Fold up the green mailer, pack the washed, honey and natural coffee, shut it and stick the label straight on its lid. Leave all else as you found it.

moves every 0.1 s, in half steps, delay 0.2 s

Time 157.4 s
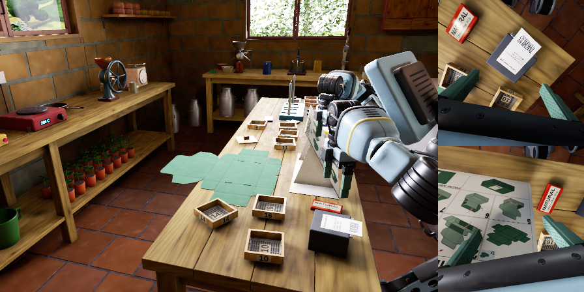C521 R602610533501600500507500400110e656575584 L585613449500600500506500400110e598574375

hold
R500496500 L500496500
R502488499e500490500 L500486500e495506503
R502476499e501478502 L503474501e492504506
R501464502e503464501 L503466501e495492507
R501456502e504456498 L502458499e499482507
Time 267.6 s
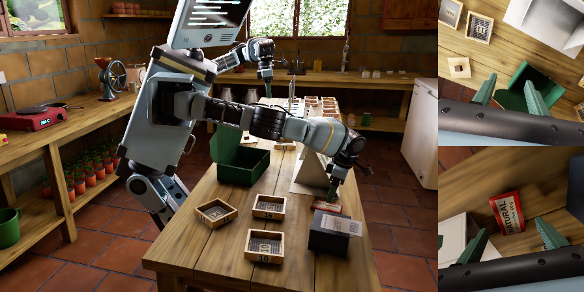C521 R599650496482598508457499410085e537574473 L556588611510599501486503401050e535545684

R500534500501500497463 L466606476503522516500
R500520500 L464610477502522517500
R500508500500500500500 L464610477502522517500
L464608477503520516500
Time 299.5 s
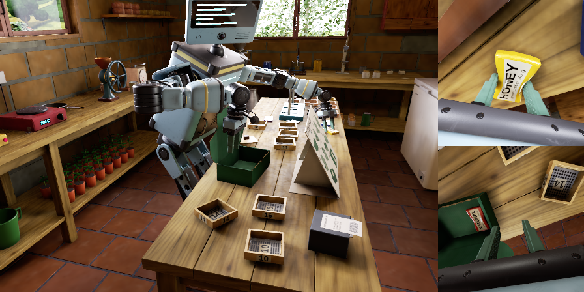C521 R513615526493600504455500411040e444557500 L671660709514594469591500541046e591582731

hold
hold
L498500501500500500503
R499500498 L496500502
L496500502500500500497
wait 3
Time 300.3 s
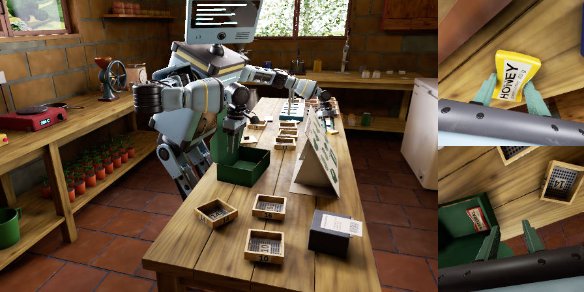C521 R513615526493600504455500411040e444557500 L670660710514594469591500541046e590582732

hold
L500476500
L500450500
L500420500e492456529
L494406496498502501500e487450533
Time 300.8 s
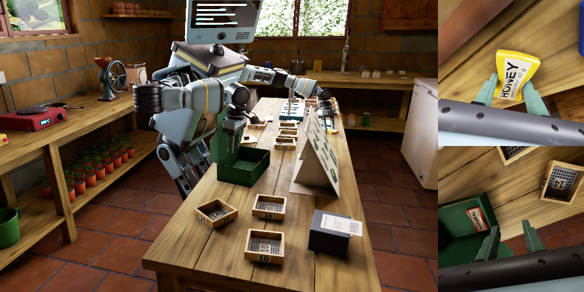C521 R513615526492600504455500411040e444557500 L670655710514594469591500541046e589579734

L465420479498514501500
L432446460500526500500
L411458445500534500500
L401462439498540501500
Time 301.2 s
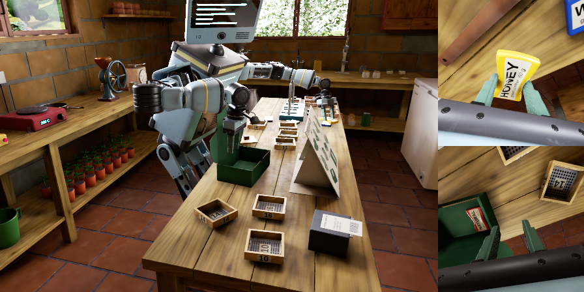C521 R513615526492600504455500411040e444557500 L663639706511594468595500532046e584570744

L401464433498542501500
L402468430498544501500
L400472426499544503500
L401474428501544502500
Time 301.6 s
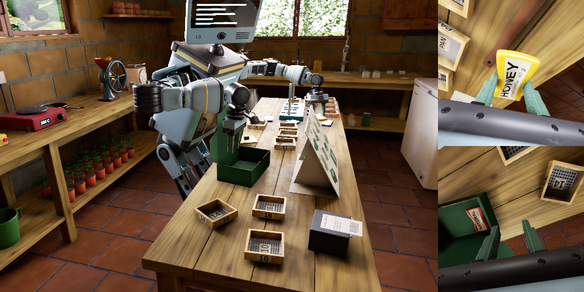C521 R513615526492600504455500411040e444557500 L641631692502594466600499502046e577567752

L402476426500546500500
L401478424498546501500e506494495
L402480423499546503500e515494486
L403482420499548503500e524496477
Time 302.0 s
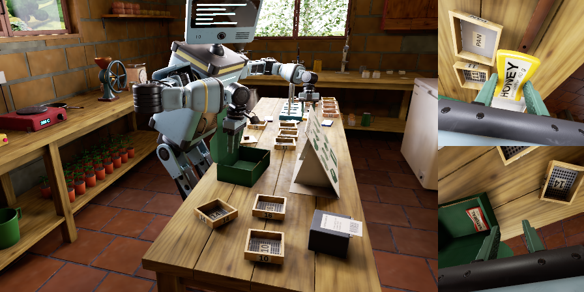C521 R513615526492600504455500411040e444557500 L620626677491594468595499470046e576566753

R500500500 L403486420499548503500e533500466
L406488421499546503500e539500457
L405488419498546501500
L408490420500546500500
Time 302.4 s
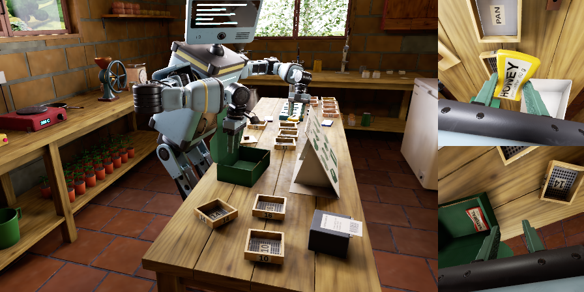C521 R513615526492600504455500411040e444557500 L599623660479594473579500439046e582566747

L410494419500546500500
L409496418498548501500
L411498417498548501500e551502395
L413500418501548502500e548498383
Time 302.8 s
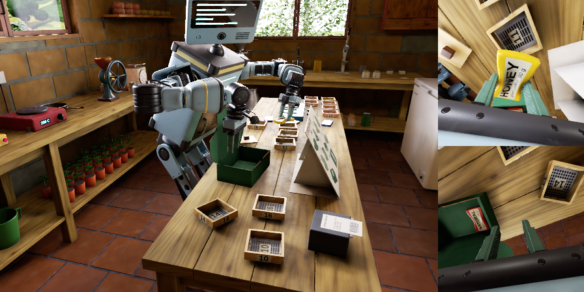C521 R513615526492600504455500411040e444557500 L579622643471594482553500416046e593567730

L414504415500546500500e539502370
L416506414500546500500
L418510413500548500500
L420512412498548501500
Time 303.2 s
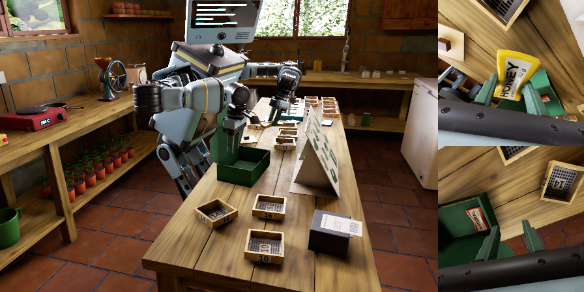C521 R513615526492600504455500411040e444557500 L561623625467594493521500402046e602568703

L420516412498548501500e487514355
L423518411500548500500e475510357
L431522413500546500500e464514366
L438528419498542501500e456518381
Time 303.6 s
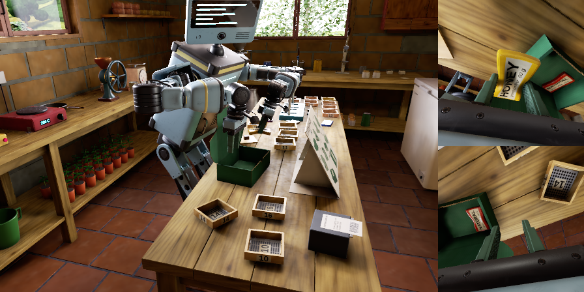C521 R513614526492600504455500411040e444557500 L544626607466594506485501401046e599571672

L454526433498534501500
L470520452498524501500
L484514472500514500500
hold
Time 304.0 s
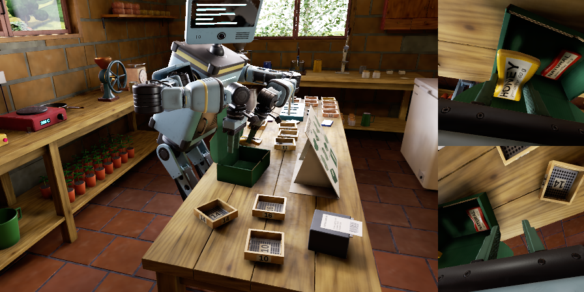C521 R513615526493600504455500411040e444557500 L534631592468594514460500408046e590574651

L499500498
hold
hold
L500512500
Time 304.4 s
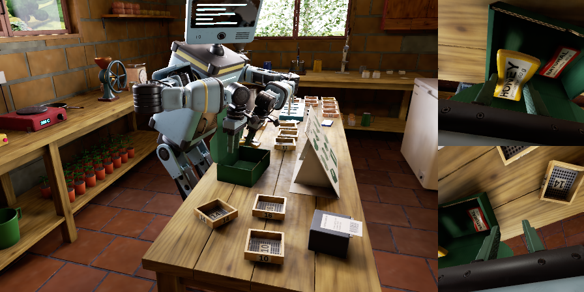C521 R513615526493600504455500411040e444557500 L533632591469594515458500409046e589575649

L499530498
L498556496
L499574498e490536498
L500586500e490540498
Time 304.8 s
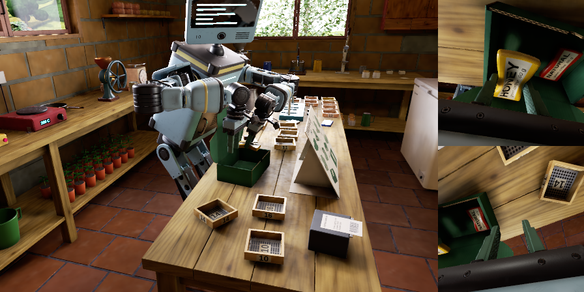C521 R513615526493600504455500411040e444557500 L533638591469594515458500409046e588579649

L502586499e488542499
L500572500499500498500
L500548500499500498516
L500526500
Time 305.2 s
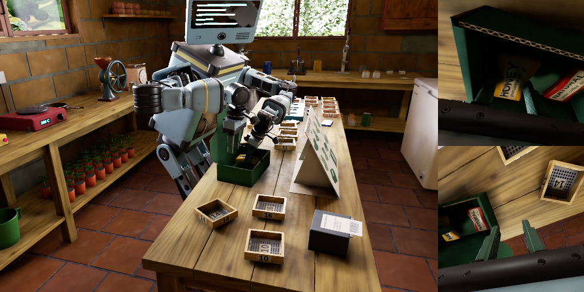C521 R513614526493600504455500411040e444557500 L533656590469594515458500409046e586587648

hold
hold
L500500500
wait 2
L500482500
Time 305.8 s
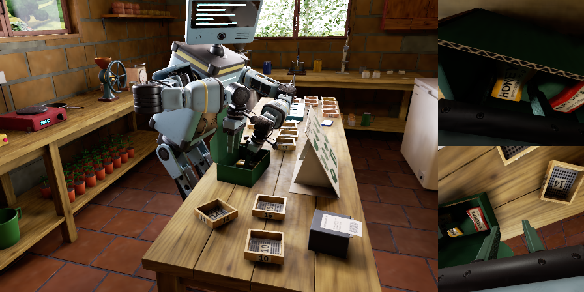C521 R513615526493600504455500411040e444557500 L533659590469594515458500409062e585589648

L500460500
L500436500
L498422501e513456500
L500412500e513450500
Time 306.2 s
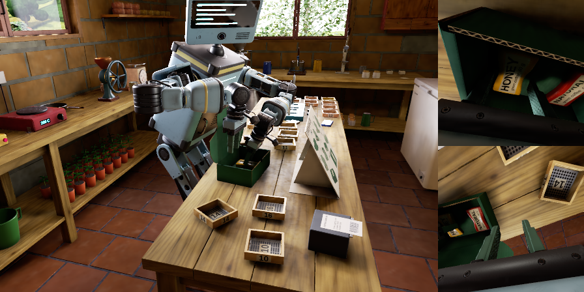C521 R513615526493600504455500411040e444557500 L533651590469594515458500409062e587586649

L506416504502496499523e514452506
L533440531508470494500e528458535
L560468560515442486500e541462567
L577484576520428481500e545466583
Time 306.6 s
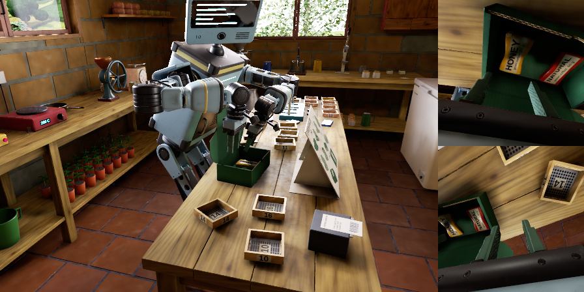C521 R513615526493600504455500411040e444557500 L535635593470594514466503406080e591575652

L578488578522428481500e538466584
L574490575523428482500e530468581
L577490576522426481500e524468586
L575492577522428481500e519472584
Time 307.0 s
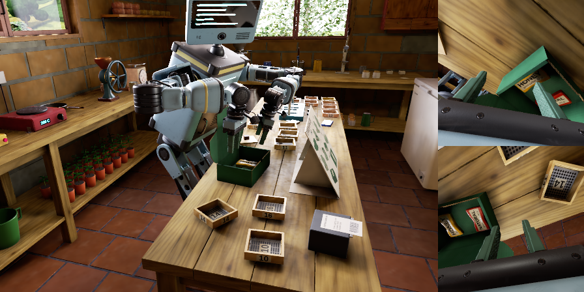C521 R513615526493600504455500411040e444557500 L552632609476596514520519404085e599568670

L576494579522428481500e513472582
L576496579522426481500e508476581
L575494577520426481500e503478579
L574496575517428481500e499480580
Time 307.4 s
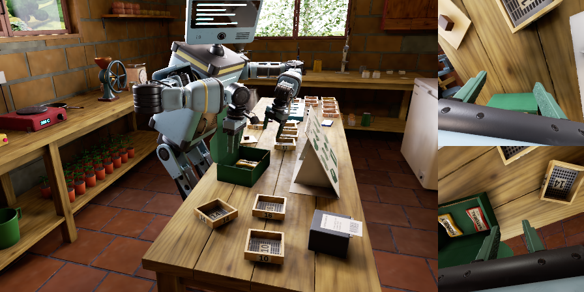C521 R513614526493600504455500411040e444557500 L568630626482597517570525433085e602562688

L573498573515428480500e495484580
L573498573511426477500e489486579
L573500571510426475500e487490578
L573500573510426475500e483492575
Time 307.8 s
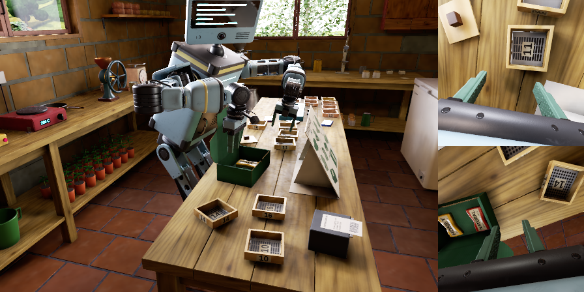C521 R513614526493600504455500411040e444557500 L584630641487597519597517482085e601559706

L573500573508426476500e480494570
L573500573508426476500e480496563
L571502572509426478500e480498554
L571502572508426476500
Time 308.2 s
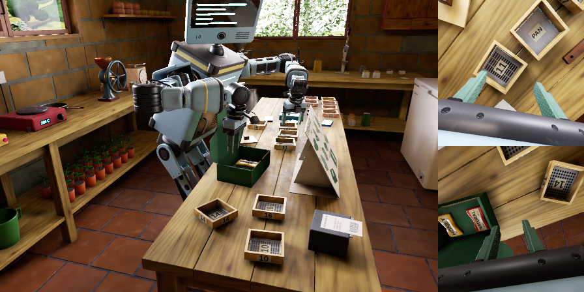C521 R513615526492600504455500411040e444557500 L600630657494598520593498537085e597557721

L571504572508426476500
L570506575508426476500
L572504574507428477500
L574506575503426474500
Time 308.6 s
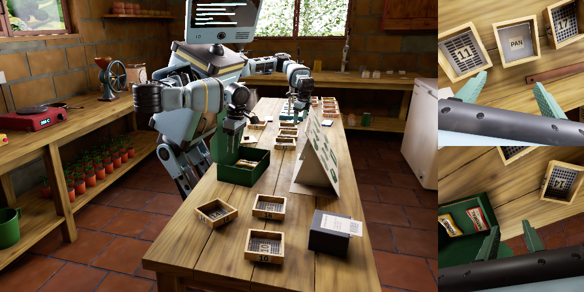C521 R513615526492600504455500411040e444557500 L615631672499597523558482579085e593558731

L574508575500428473500e482502531
L574508575498428472500
L576508574497428470500
L575510577497428470500
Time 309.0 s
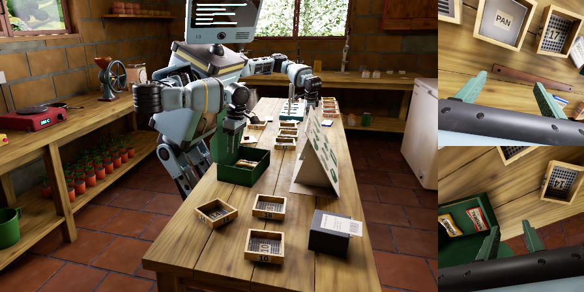C521 R513615526493600504455500411040e444557500 L631632688504597525504475597085e589559738

L575512577497428470500
L574512575495428471500e496506506
L573514573495430471500e500504500
L570514571498434472500e508504489
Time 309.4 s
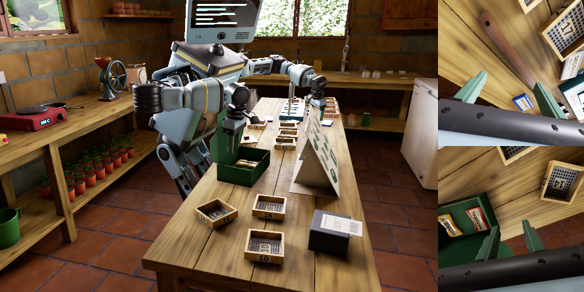C521 R513615526493600504455500411040e444557500 L647635705511596526448483584085e587562741

L563514565497438475500
L550512549498452481500
L534510534500468487500
L519506515500484491500
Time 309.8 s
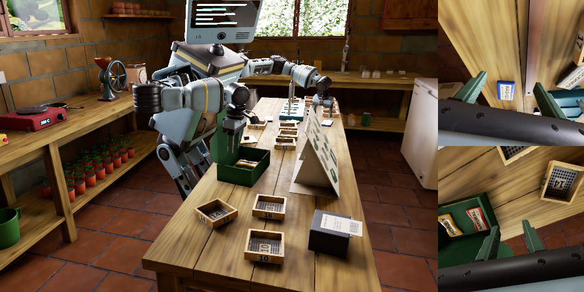C521 R513615526493600504455500411040e444557500 L661638719515594529415497553085e588563739

hold
hold
hold
L500500500
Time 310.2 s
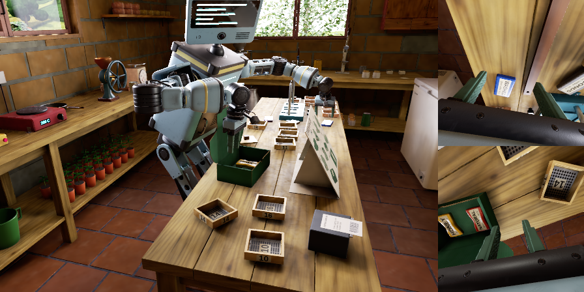C521 R513615526493600504455500411040e444557500 L663639721516594530411500546085e589564738

B499504499
B498511498
B496519497
B495526496
B494530495
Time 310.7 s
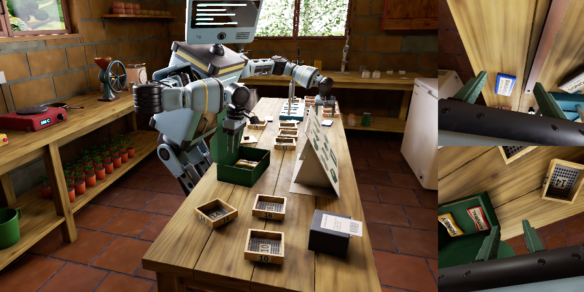C521 R514615530493600504454500411040e444557504 L665638723516594531412500547085e591564741

B493532495
B493532495
B494529495
B496523496
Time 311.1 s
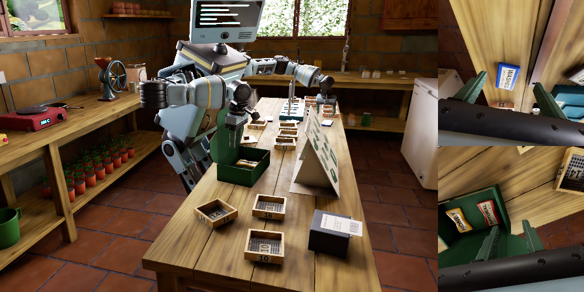C521 R516615543493600504453500412040e446557517 L670639734517594530412500548085e596564753

B497516497
B498508498
hold
hold
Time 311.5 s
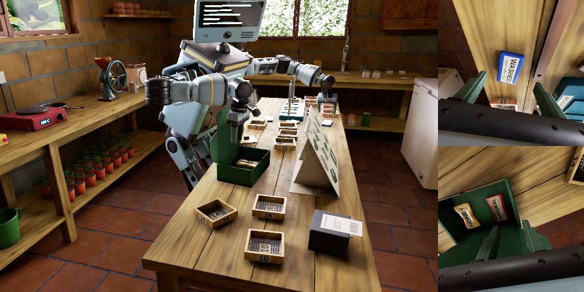C521 R518614550493600504452500412040e447557525 L673639740517594530413500549085e599564759

hold
hold
hold
hold
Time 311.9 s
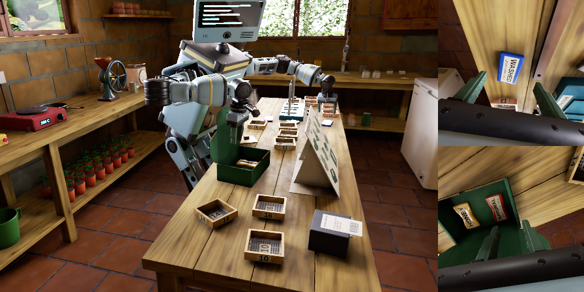C521 R517615549493600504452500412040e447557525 L673639739517594530413500549085e599564759

hold
L507512510
L514526524
L521542539
